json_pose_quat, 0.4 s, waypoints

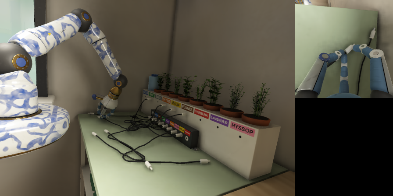R 410 281 27, -25 43 -87, 59 77 21, 18, tips 0 -7 147, 31 18 147, -7 6 147. Base. Camera 214 -677 321, 44 88 -17, 90 -43 8
{"arm": {"position": [0.410, 0.281, 0.027], "rotation": [0.190, -0.286, -0.923, -0.175], "gripper": 0.018, "thumb": [0.000, -0.007, 0.147], "index": [0.031, 0.018, 0.147], "middle": [-0.007, 0.006, 0.147]}, "base": [0.000, 0.000, 0.000]}

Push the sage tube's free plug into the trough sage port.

{"arm": {"position": [0.446, 0.286, 0.099], "rotation": [0.152, -0.481, -0.833, -0.225], "gripper": 0.004, "thumb": [0.000, 0.000, 0.143], "middle": [0.003, -0.003, 0.140]}}
